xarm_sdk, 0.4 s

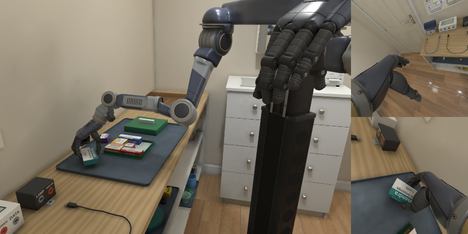R 570 -368 49, 0 0 -100, 100 -6 0, 51, tips 15 13 124, 24 79 126, 6 79 125, -10 40 61, -21 40 55. L 383 389 460, 0 0 -100, -100 0 0, 96, tips 15 12 123, 21 -106 124, 4 -106 125, -13 -107 122, -28 -104 102. Base. Camera 701 631 542, -44 -83 -33, -88 47 0
right.set_servo_cartesian([569.7, -368.0, 49.3, 179.9, -0.2, 86.6])
right.set_gripper_position(451)
right.move_thumb(15.0, 12.9, 124.2)
right.move_index(24.0, 78.6, 125.6)
right.move_middle(6.0, 79.0, 125.2)
right.move_ring(-9.7, 40.2, 61.1)
right.move_little(-20.9, 39.9, 55.2)
left.set_servo_cartesian([383.4, 389.5, 460.0, 179.8, -0.1, -90.0])
left.set_gripper_position(850)
left.move_thumb(15.1, 12.0, 123.1)
left.move_index(21.1, -105.7, 124.2)
left.move_middle(4.0, -106.2, 125.3)
left.move_ring(-12.5, -106.9, 121.5)
left.move_little(-28.1, -104.4, 102.2)
base.move(0.0, 0.0, 0.0)

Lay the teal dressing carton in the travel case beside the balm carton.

right.set_servo_cartesian([501.1, -373.4, 84.6, 179.8, 0.0, 74.1])
right.set_gripper_position(322)
right.move_thumb(16.0, 23.6, 122.9)
right.move_index(23.6, 72.2, 125.3)
right.move_middle(5.9, 73.6, 124.3)
right.move_ring(-9.7, 40.2, 58.1)
right.move_little(-21.2, 40.7, 52.1)
left.set_servo_cartesian([382.8, 390.1, 460.0, 179.9, -0.1, -90.0])
